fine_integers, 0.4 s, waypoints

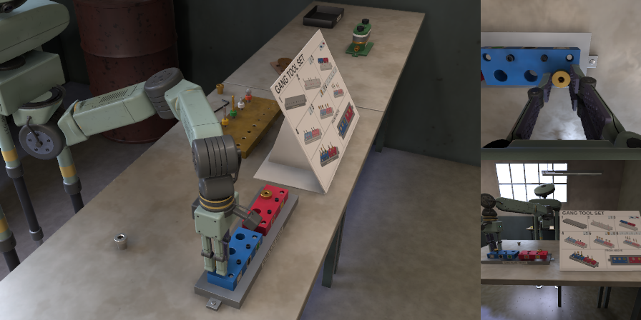R 800 -169 70, 0 0 -100, -1 -100 0, 26. Base. Camera 1118 -765 767, -34 75 -56, 91 41 -1
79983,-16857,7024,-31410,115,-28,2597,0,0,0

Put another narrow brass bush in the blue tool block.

79983,-16855,6550,-31420,121,15,103,-8,1,0
